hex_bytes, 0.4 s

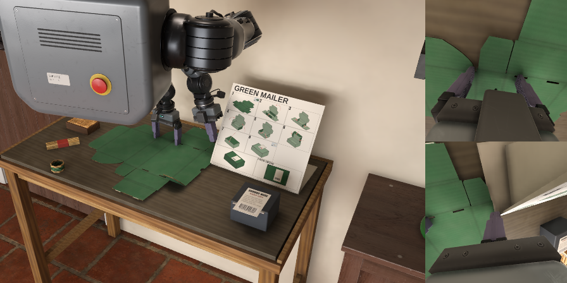R 19 821 1380, 25 96 -14, 82 -29 -49, 0. L -160 897 1498, 1 100 0, 85 -1 -53, 93. Base. Camera 927, 1 52 85, 100 -2 0

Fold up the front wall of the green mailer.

7C0729844800800800FFF81183676D800800800000800800800
